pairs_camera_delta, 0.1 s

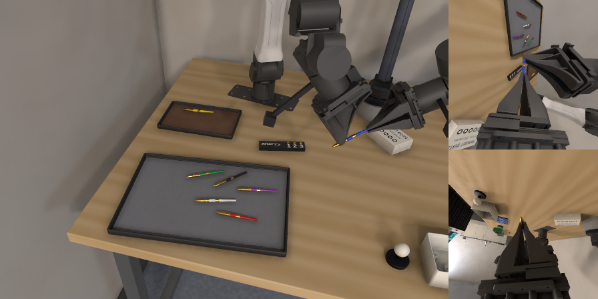R 226 -20 753, 60 72 36, -8 -39 92, 5. L 289 -42 745, -86 36 35, -47 -83 -29, 3. Camera 1398, 0 -77 -64

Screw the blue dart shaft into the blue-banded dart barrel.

R: position x=+0 y=+0 z=+0 rotation rx=-0.1 ry=+0.0 rz=+0.0 grip=-5 | L: position x=+2 y=+3 z=+2 rotation rx=+6.0 ry=-2.3 rz=-2.0 grip=+13
